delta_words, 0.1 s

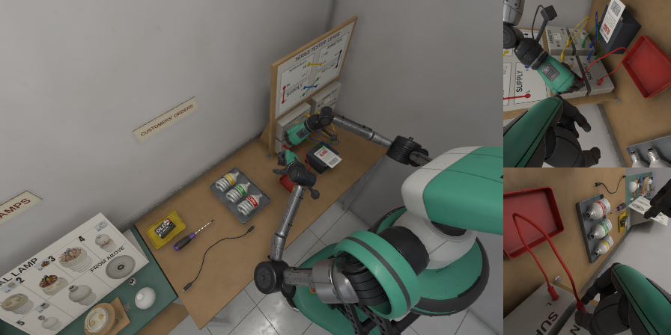R 141 880 736, -31 73 61, -69 27 -67, 4, tips 16 32 125, 16 58 126, 7 45 63, -10 43 56, -22 42 51. L 72 819 537, -64 70 31, -50 -8 -86, 14, tips 15 -26 125, 15 -68 125, 6 -43 74, -10 -41 66, -21 -39 59. Base. Camera 1053, -3 84 55, 100 4 0

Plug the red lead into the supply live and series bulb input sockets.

R down 1 open 3t500499500i500502500m500500500r500500500l500500500 L right 0t500500500i500501500m500500500r500500500l500500500 B500500500
